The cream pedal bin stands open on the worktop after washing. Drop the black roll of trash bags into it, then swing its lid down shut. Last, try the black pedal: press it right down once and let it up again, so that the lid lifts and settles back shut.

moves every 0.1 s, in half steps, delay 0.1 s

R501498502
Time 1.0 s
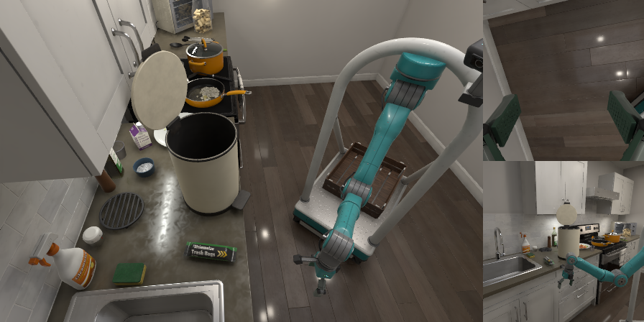C548 R561740321486598488505513599096

R489492505497500504500
R470482511496500509500
R446472518493502513500
R425462524490502516500
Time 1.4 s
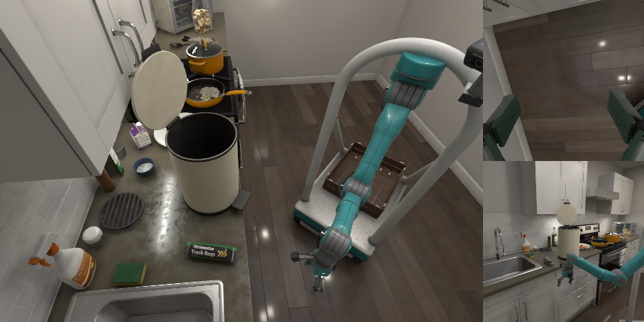C548 R556738322482597486504515599096

R412458526490504521500
R411456527493504521500
R411456527494504519500
R411456527497504517500
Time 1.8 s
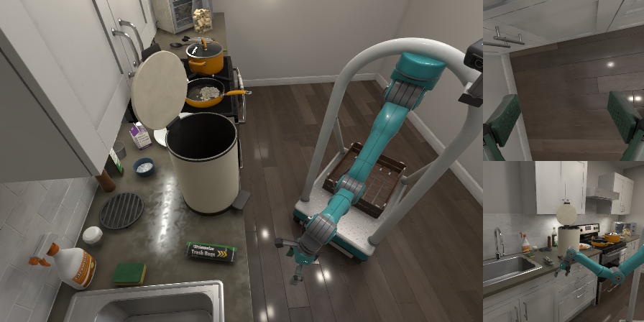C548 R536729328468593480504522597096

R410456525499504516500
R410456525502506517500
R410456525504506516500
R412456524504506516500
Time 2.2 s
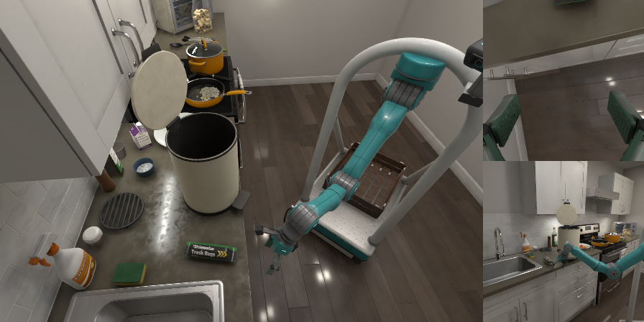C548 R518721332458589481505523597096

R412456524505508515500
R412454524507510514500
R415456523507510514500
R423460521509508513500
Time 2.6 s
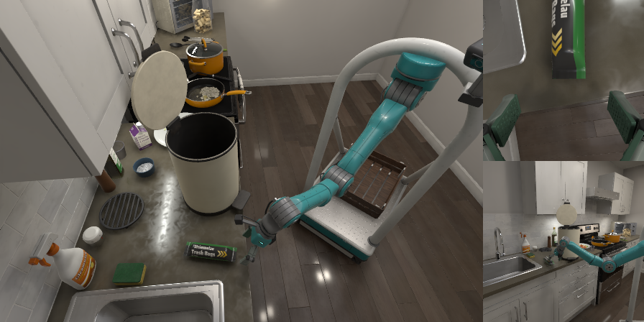C548 R495710338447584489509519598096

R440468514507506510500
R460476509504506509500
R479486506
hold
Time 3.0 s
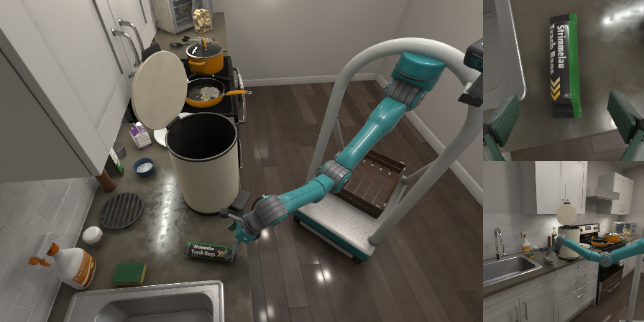C548 R484705340441581495512515598096

hold
hold
hold
hold
R504494503
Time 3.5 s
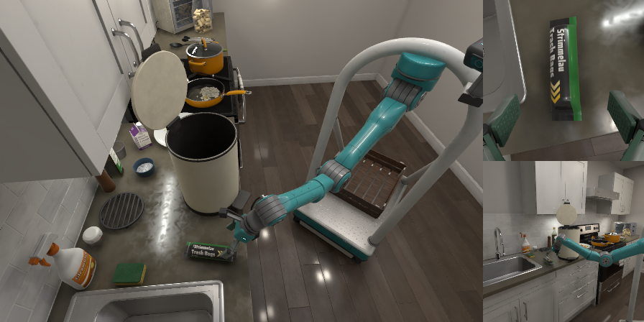C548 R483705341440580496512515598096

hold
hold
R501500502
R489512501
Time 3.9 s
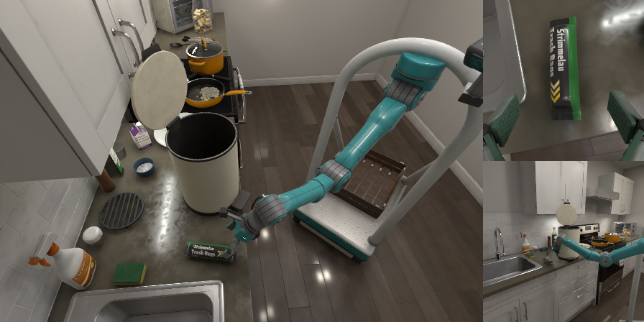C548 R483704341440580495512515598096

R478530500
R464546500500502500500
R456558502
R459552503
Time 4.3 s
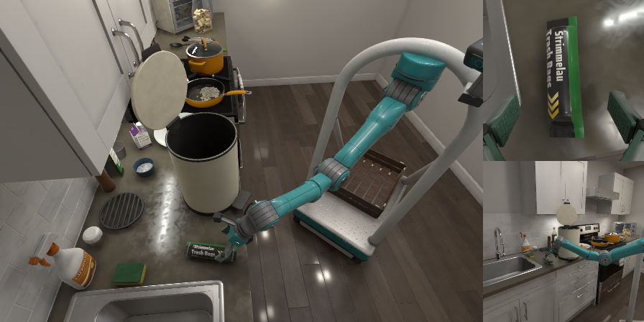C548 R476713341441580496514514598096

R467542501498500501460
R476530501498500501460
R483522502500500500460
R494510501
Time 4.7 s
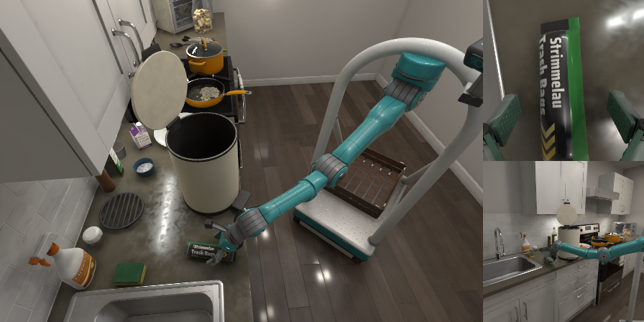C548 R469722341441580496514515598091

R500498500500500500460
R503496501500500500460
R501498502500500500460
R501498502500500500490
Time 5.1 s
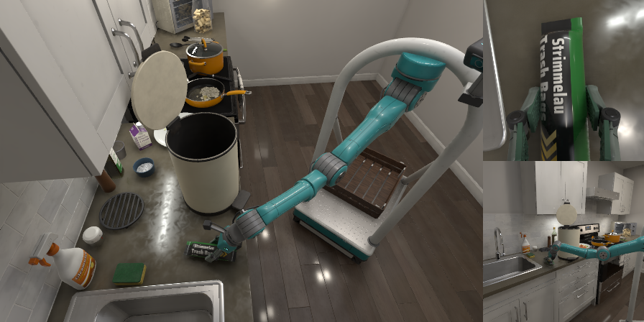C548 R469723340441580497514514598049

R503498501500500500490
R503498501498500501490
hold
R503498501500500500500
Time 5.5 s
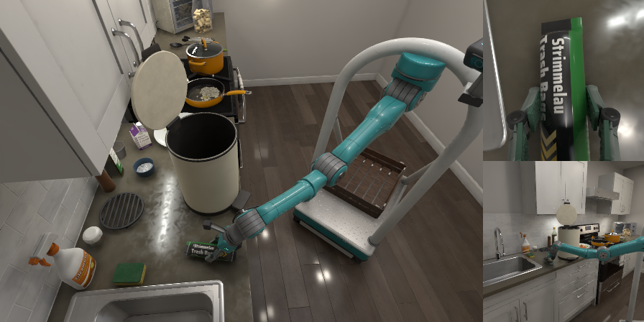C548 R468723340440580496514515598049

hold
R503494501
R502474504
R502448504
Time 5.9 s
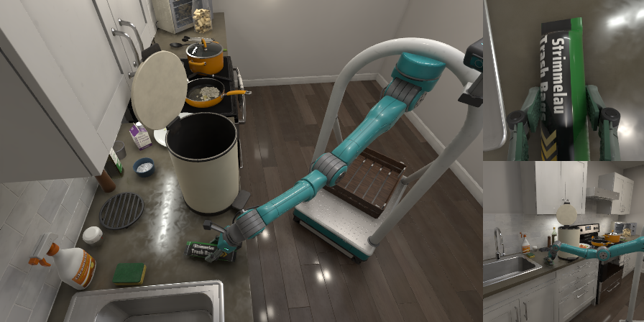C548 R469723340441580496514515598049

R502418504497498499500
R502398504496498497500
R501388506496498497500
R499388507495498498500
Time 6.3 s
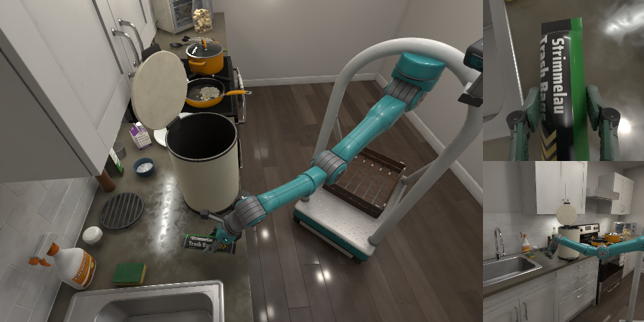C548 R469705341442581494513516598049

R500390509495498498500
R502390513496498497500
R501390515496498497500
R500392518496500497500
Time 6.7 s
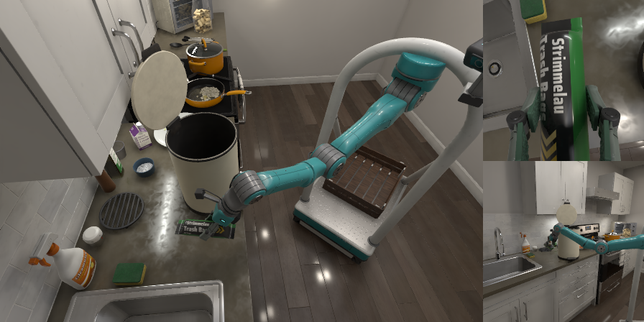C548 R468681343444582490512519597049

R499392525496500497500
R499394530495500498500
R499398538495502498500
R500400545496502497500
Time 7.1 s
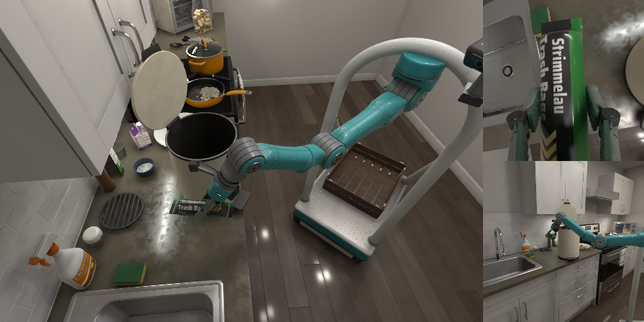C548 R468658349445583488512523597049

R499402552496502497500
R497408560496504497500
R496416567495504498500
R497424578495506498500
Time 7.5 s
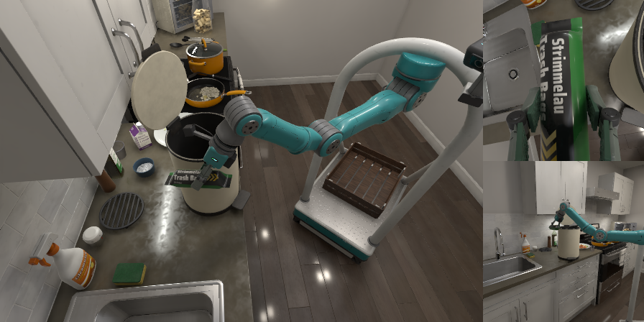C548 R467638360447584486515525596049

R499438588496506496500
R498454595496508496500
R498472602496508496500
R498492604496508496500
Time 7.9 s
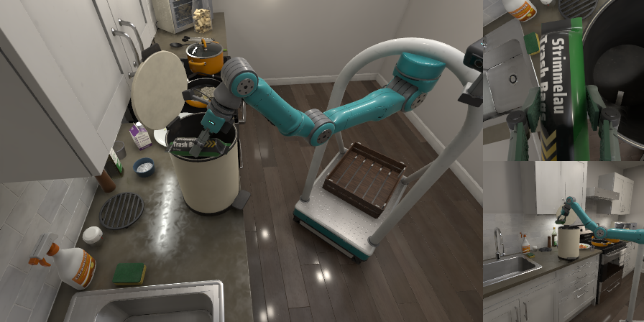C548 R466626380448584486520529594049

R495514601494510496500
R492536596495510498500
R494558581495508498500
R494572564496506500500
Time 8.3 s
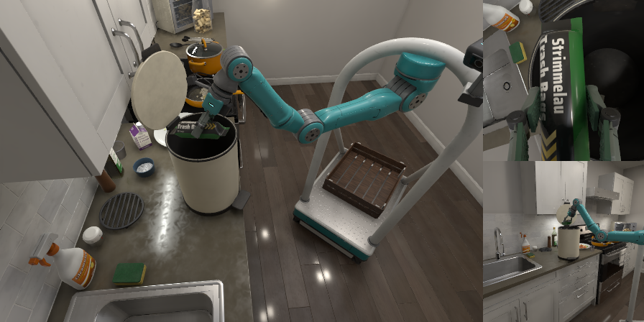C548 R464631402449585485527532591049

R494574541
R496566524498502501525
R501552511
R503536505
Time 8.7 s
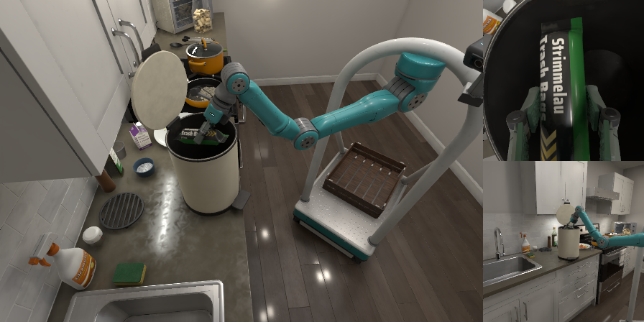C548 R462648410449584484529534589049

R503516501
R503502501
hold
hold
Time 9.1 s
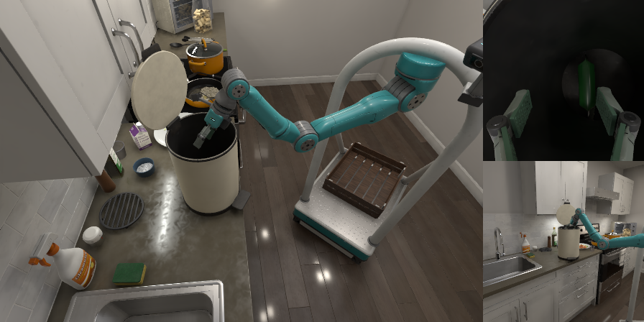C548 R462651410449584484529534589074

hold
hold
R502476508500500500460
R503452519498502501460
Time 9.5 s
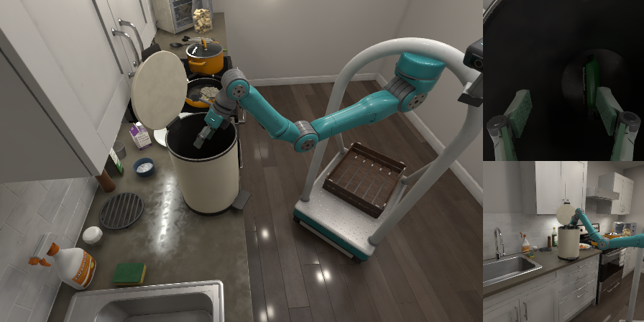C548 R462651410449584485529534589074

R504442547493504504460
R503446572490506507500
R500448589487508509500
R498452597486508507460
